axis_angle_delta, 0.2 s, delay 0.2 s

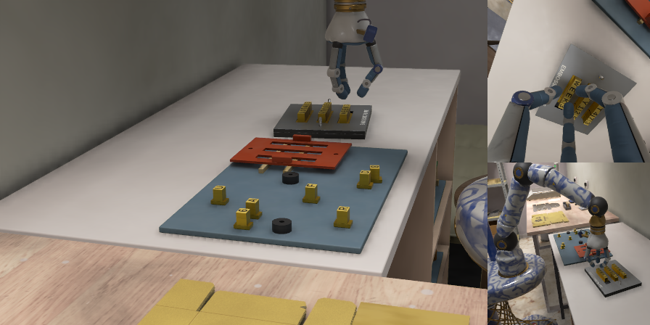R 451 -223 76, -1 3 -100, 100 9 -1, 25, tips 0 -21 146, 18 10 146, -18 10 146. Base. Camera 165 1185 395, 32 -90 -31, -94 -33 -3

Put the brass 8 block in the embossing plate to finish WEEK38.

position: -2.3 7.1 0.0; rotation: 0.00 -0.01 1.00 37.0; gripper: 2.6; thumb: 0.0 0.1 0.0; index: 0.0 0.0 0.0; middle: 0.0 0.0 0.0
base: 0.0 0.0 0.0
